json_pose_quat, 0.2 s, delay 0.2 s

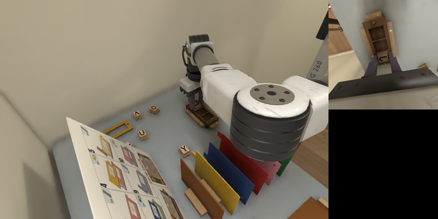R 448 -355 838, 0 0 -100, 100 -2 0, 31. Base. Camera 812 64 1350, -34 -63 -70, -83 55 -8
{"arm": {"position": [0.448, -0.355, 0.838], "rotation": [0.001, -0.715, -0.699, 0.000], "gripper": 0.031}, "base": [0.000, 0.000, 0.000]}

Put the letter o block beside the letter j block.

{"arm": {"position": [0.448, -0.356, 0.841], "rotation": [0.000, -0.706, -0.708, 0.000], "gripper": 0.046}}
